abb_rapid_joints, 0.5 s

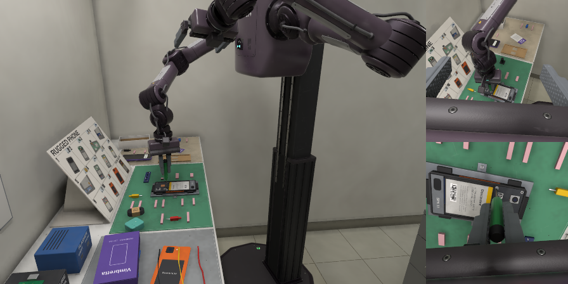R joints 60 14 -94 73 -69 -24 -128, 438 -26 106, 0 0 -100, 100 5 0, 14. L joints -23 71 50 136 -63 43 -119, 352 174 557, 15 -88 -45, -99 -11 -13, 110. Torso joints 934. Base. Camera 566 939 562, -30 -89 -34, -95 32 0
T_ROB_R: MoveAbsJ [60.0,14.0,-94.1,72.6,-69.1,-24.0,-128.0], vmax, fine, tool0;
T_ROB_R: g_MoveTo 14.0;
T_ROB_L: MoveAbsJ [-23.5,71.0,49.5,135.9,-62.8,43.4,-119.2], vmax, fine, tool0;
T_ROB_L: g_MoveTo 110.0;
Set_torso [934.3];
Set_base [0.0,0.0,0.0];

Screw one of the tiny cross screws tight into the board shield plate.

T_ROB_R: MoveAbsJ [59.8,13.8,-94.4,71.9,-68.6,-23.9,-128.5], vmax, fine, tool0;
T_ROB_R: g_MoveTo 0.1;
Set_base [0.0,-0.1,0.0];
